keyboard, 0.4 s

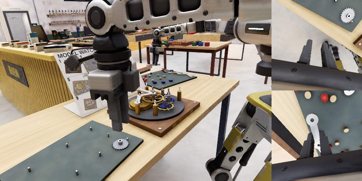R 116 282 1253, -15 99 -4, 55 5 -84, 14. L -47 196 334, 0 100 0, 39 0 92, 22. Base. Camera 363, -3 36 93, 100 7 0

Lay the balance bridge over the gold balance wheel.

R> a2 r37 s35 q5 x14
